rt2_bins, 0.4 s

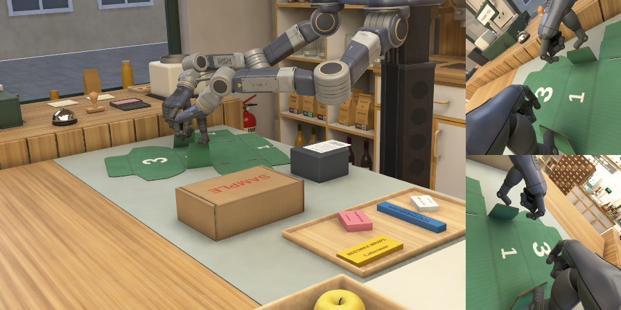R 647 -86 870, 8 8 -99, 70 71 11, 27, tips 18 18 106, 16 78 107, 6 43 74, -10 40 66, -22 39 60. L 646 86 868, 7 -7 -99, -70 71 -10, 27, tips 19 -19 106, 16 -78 108, 6 -44 75, -10 -40 66, -21 -39 59. Base. Camera 956 1789 1338, -24 -93 -28, -96 26 -5

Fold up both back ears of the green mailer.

0 128 136 90 128 128 128 175 127 127 128 128 128 128 128 128 128 128 128 128 128 128 128 128 120 90 128 128 129 176 127 129 128 128 128 128 128 128 128 128 128 128 128 128 128 128 128 128
